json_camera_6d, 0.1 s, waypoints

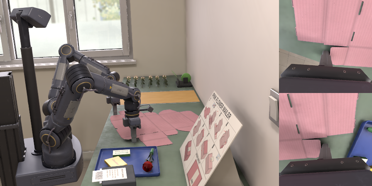R -26 223 1518, 5 97 24, 28 22 -93, 0. L -144 130 1909, 5 97 25, 28 22 -93, 0. Base. Camera 602, -5 -97 -25
{"right": {"position": [-0.026, 0.223, 1.518], "rotation": [0.957, -0.120, 0.263, 0.284, 0.219, -0.934], "gripper": 0.000}, "left": {"position": [-0.144, 0.130, 1.909], "rotation": [0.957, -0.116, 0.264, 0.284, 0.222, -0.933], "gripper": 0.000}, "base": [0.000, 0.000, 0.000]}

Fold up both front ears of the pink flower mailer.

{"right": {"position": [-0.027, 0.218, 1.522], "rotation": [0.958, -0.117, 0.263, 0.284, 0.223, -0.933], "gripper": 0.000}, "left": {"position": [-0.143, 0.128, 1.903], "rotation": [0.956, -0.117, 0.267, 0.288, 0.226, -0.931], "gripper": 0.000}, "base": [0.000, 0.000, 0.001]}
